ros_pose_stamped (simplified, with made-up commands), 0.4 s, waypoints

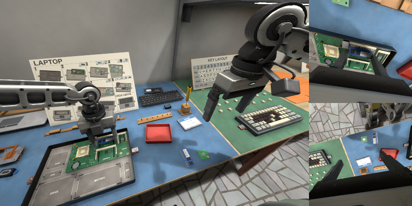R 290 -291 195, 0 0 -100, 0 100 0, 110. L 423 86 27, -14 0 -99, 1 -100 0, 67. Base. Head -17 39. Camera 122 -25 423, 74 -23 -63, -29 -96 0
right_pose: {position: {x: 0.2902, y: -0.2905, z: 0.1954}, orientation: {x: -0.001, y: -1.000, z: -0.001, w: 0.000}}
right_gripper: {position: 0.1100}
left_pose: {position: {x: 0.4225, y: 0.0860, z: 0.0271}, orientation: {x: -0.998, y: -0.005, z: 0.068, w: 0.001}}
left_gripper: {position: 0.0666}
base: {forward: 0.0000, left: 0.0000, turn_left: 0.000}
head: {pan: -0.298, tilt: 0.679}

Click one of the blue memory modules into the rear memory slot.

left_pose: {position: {x: 0.4224, y: 0.0859, z: 0.0272}, orientation: {x: -0.998, y: -0.004, z: 0.068, w: 0.001}}
left_gripper: {position: 0.0816}
